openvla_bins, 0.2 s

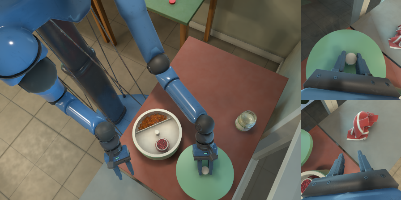R -102 309 974, 31 85 43, -93 36 -5, 42. L 231 300 981, 10 92 38, -99 7 8, 32. Base. Camera 1163, -10 -39 -92

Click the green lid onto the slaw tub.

128 128 128 128 128 128 113 124 97 122 128 134 141 0 128 128 128
